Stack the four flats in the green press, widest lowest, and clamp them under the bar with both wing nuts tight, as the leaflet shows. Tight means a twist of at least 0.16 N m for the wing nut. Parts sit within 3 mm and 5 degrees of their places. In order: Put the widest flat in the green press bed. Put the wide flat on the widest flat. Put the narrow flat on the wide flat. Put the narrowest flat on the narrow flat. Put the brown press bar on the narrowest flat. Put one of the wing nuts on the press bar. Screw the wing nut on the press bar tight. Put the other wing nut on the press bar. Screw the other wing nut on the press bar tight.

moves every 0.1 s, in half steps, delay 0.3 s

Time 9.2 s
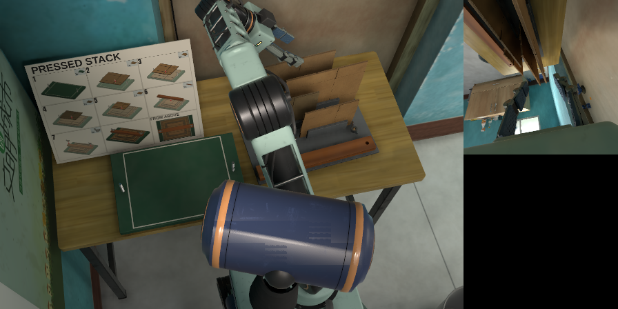C563 R533780469565573518472501596057e510700375

R502498500500500500500
hold
R500500500
hold
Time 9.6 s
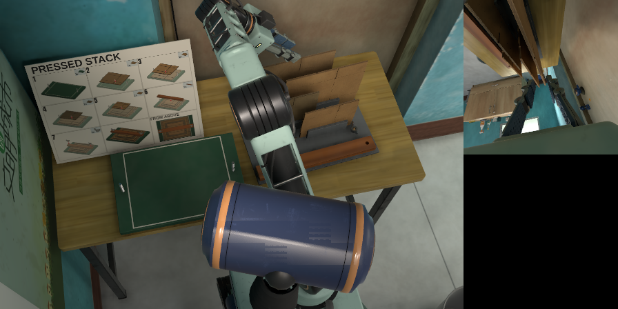C563 R533782469565574519471500596030e509700376

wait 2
R498516500
R494534499
R494546499
R496548501
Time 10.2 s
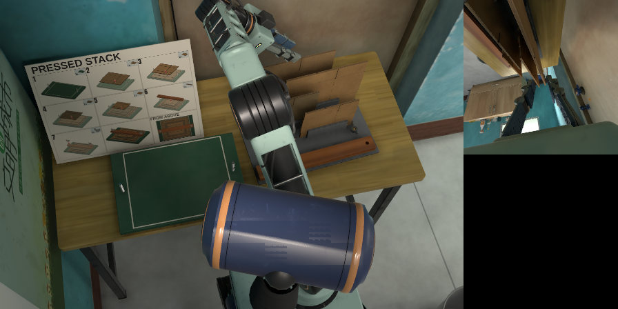C563 R533782469565574519472500596031e509700376

R500540500
R500526500
R500512500
R500504500
